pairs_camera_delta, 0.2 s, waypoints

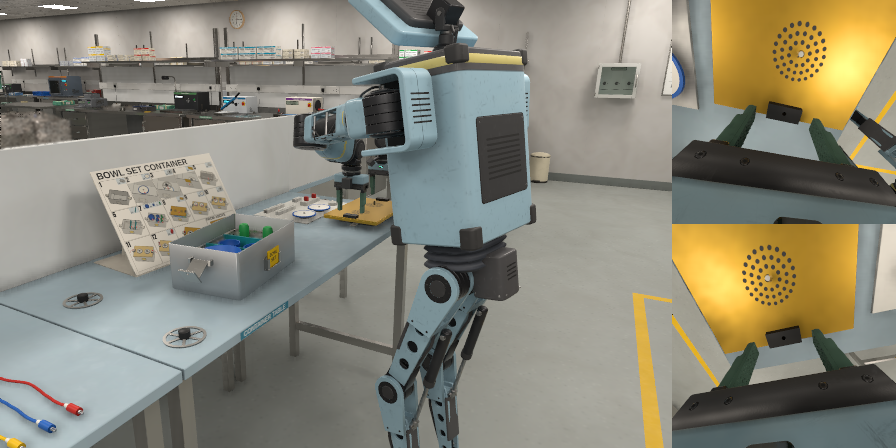R 186 -125 1985, 0 96 29, -88 -13 45, 76. L 53 -55 1745, 0 96 28, 88 13 -45, 75. Base. Camera 510, 1 -96 -28

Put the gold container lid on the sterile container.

R: position x=+0 y=+16 z=+4 rotation rx=+0.1 ry=+0.0 rz=+0.0 | L: position x=+0 y=+16 z=+4 rotation rx=+0.1 ry=+0.0 rz=+0.0 | base forward=+0 left=+0 turn_left=+0.0
